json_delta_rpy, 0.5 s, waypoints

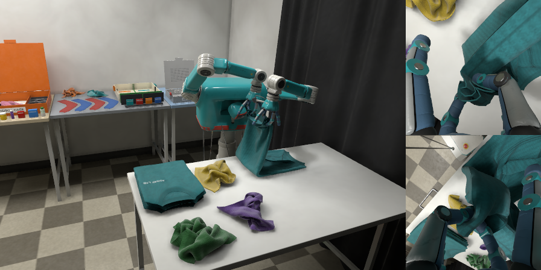R 311 35 1088, 3 -13 -99, 98 20 0, 2, tips 0 -9 120, 84 0 118, 0 7 119, -75 0 122. L 475 66 1087, 3 -13 -99, -98 -19 0, 1, tips 0 8 120, 76 0 122, 0 -7 119, -76 0 122. Base. Camera 1827 -519 1615, -91 17 -39, 17 98 3

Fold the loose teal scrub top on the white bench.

{"right": {"position": {"x": -10.9, "y": 50.5, "z": -12.2}, "rotation": {"roll": 6.8, "pitch": 1.5, "yaw": 0.1}, "grip": 0.00, "thumb": {"thumb_x": 0.0, "thumb_y": 16.9, "thumb_z": -12.1}, "index": {"index_x": -0.2, "index_y": 0.0, "index_z": 0.1}, "middle": {"middle_x": 0.0, "middle_y": -23.6, "middle_z": -18.2}, "ring": {"ring_x": -0.7, "ring_y": 0.0, "ring_z": -0.4}}, "left": {"position": {"x": -9.9, "y": 50.5, "z": -11.9}, "rotation": {"roll": 6.8, "pitch": 1.1, "yaw": 0.1}, "grip": 0.00, "thumb": {"thumb_x": 0.0, "thumb_y": -17.6, "thumb_z": -12.9}, "index": {"index_x": -0.3, "index_y": 0.0, "index_z": 0.2}, "middle": {"middle_x": 0.0, "middle_y": 24.1, "middle_z": -19.2}, "ring": {"ring_x": 0.3, "ring_y": 0.0, "ring_z": 0.1}}, "base": {"forward": -0.1, "left": 0.0, "turn_left": 0.0}}
